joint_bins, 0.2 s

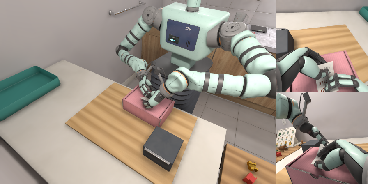R joints 29 35 -56 123 14 -38 108, 376 58 99, -1 88 -48, 97 13 22, 13, tips 13 26 105, 18 52 105, 4 52 106. L joints 70 62 -72 117 89 -57 124, 440 70 119, -27 -73 -63, -81 -18 55, 14, tips 12 -27 104, 18 -54 105, 4 -52 105. Torso joints 286. Base. Camera 828 366 600, -55 -50 -67, -68 73 2

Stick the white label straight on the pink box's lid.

128 128 128 128 128 128 128 44 128 128 128 128 128 128 128 128 128 130 125 129 117 136 128 117 42 128 128 128 128 128 128 128 128 128 128 128 128 128
